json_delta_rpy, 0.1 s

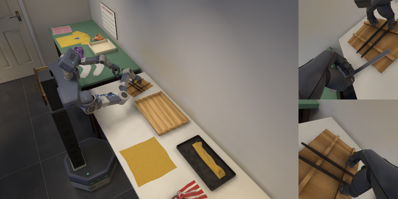R 642 124 867, 0 0 -100, 97 24 0, 56, tips 15 12 125, 23 82 126, 6 83 126, -10 40 66, -21 39 60. L 510 306 915, 0 0 -100, -100 -2 0, 5, tips 16 -36 124, 24 -55 126, 7 -56 126, -10 -42 56, -22 -42 51. Base. Camera -100 -1406 2159, 38 65 -66, 87 -50 0

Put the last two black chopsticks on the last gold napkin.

{"right": {"position": {"x": 1.1, "y": 6.0, "z": -1.3}}, "left": {"position": {"x": -6.0, "y": 1.9, "z": 0.5}, "grip": 0.00}}
